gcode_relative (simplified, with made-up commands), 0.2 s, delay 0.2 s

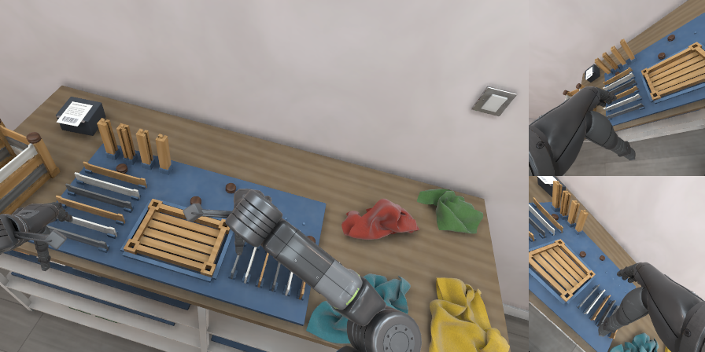R 509 -180 318, 0 0 -100, 100 0 0, 96, tips 15 -12 123, 21 106 124, 4 106 125, -13 107 122, -28 104 102. L 472 218 257, 0 0 -100, -100 0 0, 96, tips 15 12 123, 21 -106 124, 4 -106 125, -13 -107 122, -28 -104 102. Base. Camera 90 -162 1003, 63 -7 -77, 2 -99 11

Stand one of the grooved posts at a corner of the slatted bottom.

T1 G91 G1 X0.4 Y0.9 Z0.0
T2 G91 G1 X0.4 Y0.8 Z-0.3
M100 (base) 48.8 23.4 -3.8
